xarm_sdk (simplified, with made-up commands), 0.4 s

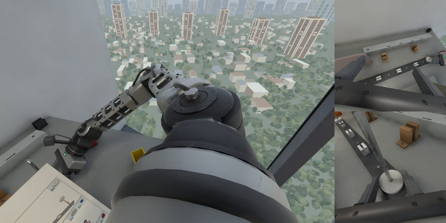R 494 -206 774, 41 71 -58, 87 -50 0, 53. L 472 249 1126, 62 -36 -70, -50 -87 0, 110. Base. Head -75 38. Camera 62 -83 1252, 20 -76 -62, -97 -26 0
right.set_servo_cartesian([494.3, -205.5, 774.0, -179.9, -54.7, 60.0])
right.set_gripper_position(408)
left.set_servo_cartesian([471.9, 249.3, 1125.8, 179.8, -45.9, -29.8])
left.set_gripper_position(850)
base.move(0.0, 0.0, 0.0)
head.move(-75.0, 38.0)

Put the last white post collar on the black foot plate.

right.set_servo_cartesian([494.8, -206.3, 773.6, -179.9, -54.7, 60.0])
right.set_gripper_position(524)
left.set_servo_cartesian([471.9, 249.2, 1125.9, 179.9, -45.9, -29.8])
